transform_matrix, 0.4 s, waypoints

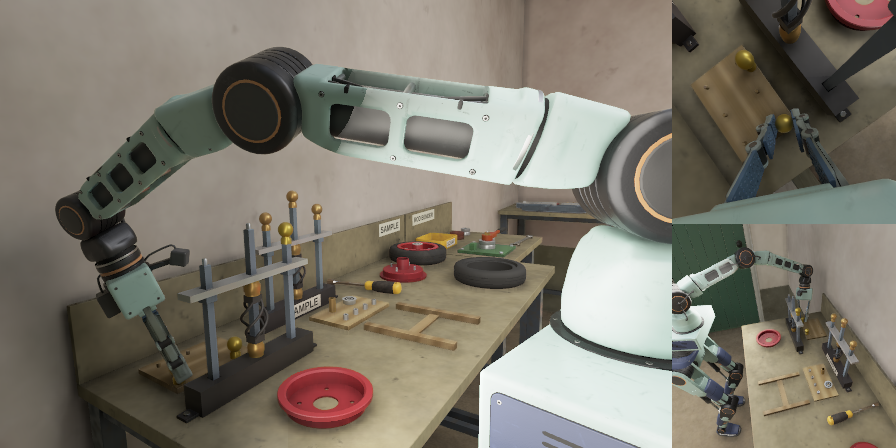R 614 206 41, -7 -34 -94, -98 19 1, 25. Base. Camera -63 459 369, 73 -67 -15, -68 -74 -3
matrix: -0.176 -0.982 -0.070 0.614 -0.922 0.189 -0.337 0.206 0.344 0.005 -0.939 0.041; gripper: 0.025
base: 0.000 0.000 0.000

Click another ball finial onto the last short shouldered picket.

matrix: -0.173 -0.982 -0.073 0.614 -0.922 0.187 -0.338 0.206 0.346 0.009 -0.938 0.054; gripper: 0.000
